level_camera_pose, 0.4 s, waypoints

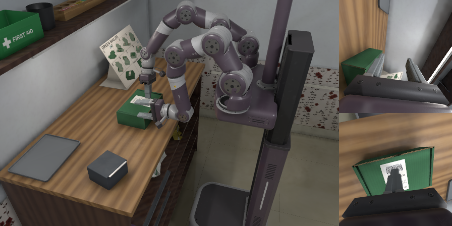R -116 798 1294, -3 97 -24, -35 -24 -91, 0. L -144 752 1108, -93 12 34, -12 -99 5, 60. Base. Camera 908, 0 57 82, 100 1 0
R471700574497597476465476409000 L464688527407512534488401505060 B500500500

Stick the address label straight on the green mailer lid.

R477688582491599487466485407039 L464688527407512535489401505060
